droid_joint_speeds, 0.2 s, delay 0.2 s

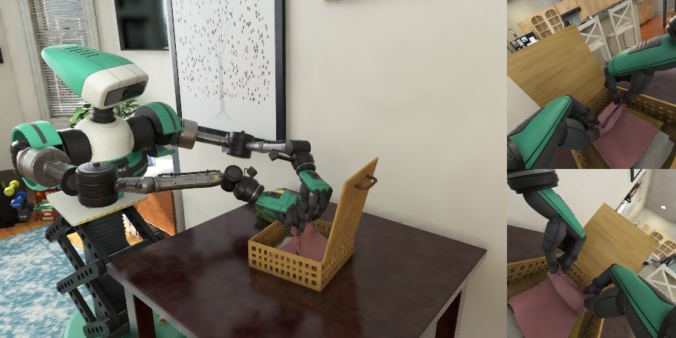R joints 101 -2 -92 58 42 -42 58, 708 178 857, 32 19 -93, 84 39 37, 0, tips 14 39 125, 25 50 126, 7 52 126, -10 43 56, -22 41 51. L joints 75 52 -48 79 79 -55 3, 694 270 856, 10 -26 -96, -95 27 -17, 0, tips 17 -39 124, 25 -52 126, 3 -44 124, -10 -43 56, -22 -42 51. Torso joints 139. Camera 1264 -603 1352, -63 71 -32, 75 66 -3

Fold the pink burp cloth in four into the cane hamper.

[0.00, 0.01, 0.00, 0.03, 0.00, -0.03, 0.00, 1.00, 0.000, 0.000, 0.000, 0.000, 0.000, 0.000, 0.000, 0.000, 0.000, 0.000, 0.000, 0.000, 0.000, 0.000, 0.000, -0.02, 0.01, 0.00, 0.00, 0.01, -0.01, 0.01, 1.00, 0.000, 0.000, 0.000, 0.000, 0.000, 0.000, 0.000, 0.000, 0.000, 0.000, 0.000, 0.000, 0.000, 0.000, 0.000, 0.000]
